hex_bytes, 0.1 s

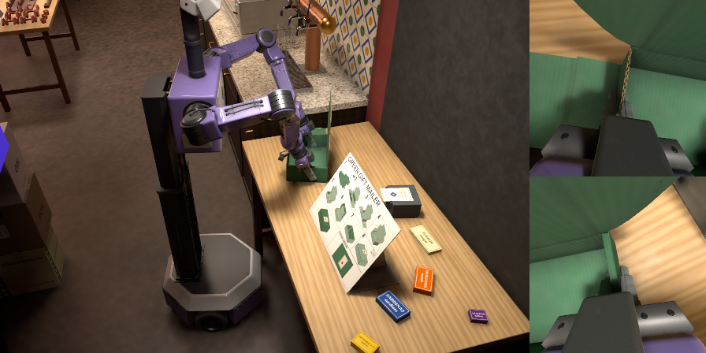R 173 1246 1556, 45 89 -5, -12 0 -99, 15. L 196 1257 1814, 45 89 -5, -12 0 -99, 7. Base. Camera 1279, -2 62 78, 100 3 0

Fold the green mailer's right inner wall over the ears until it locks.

7EB80481E800800800DF5800800800800800800C31800800800
